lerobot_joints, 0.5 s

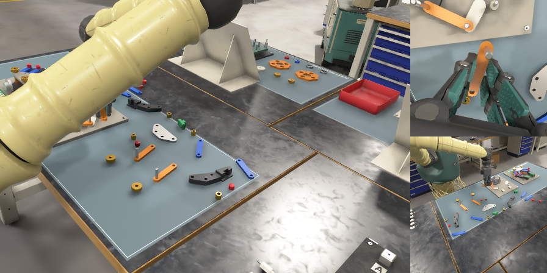R joints 130 37 47 115 -66 -65 24, 660 -152 105, 0 -1 -100, 60 -80 1, 17. Torso joints 562. Base. Camera -188 -677 648, 82 19 -54, 28 -95 9
{"j1.pos": 130.3, "j2.pos": 37.3, "j3.pos": 47.1, "j4.pos": 115.2, "j5.pos": -66.2, "j6.pos": -65.1, "j7.pos": 23.6, "grip.pos": 15, "t1.pos": 561.7, "forward.pos": 0.0, "left.pos": 0.0, "turn_left.pos": 0.0}

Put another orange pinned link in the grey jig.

{"j1.pos": 127.0, "j2.pos": 21.6, "j3.pos": 49.2, "j4.pos": 103.4, "j5.pos": -58.5, "j6.pos": -62.0, "j7.pos": 52.9, "grip.pos": 0, "t1.pos": 562.3, "forward.pos": -0.1, "left.pos": 0.0, "turn_left.pos": 0.0}
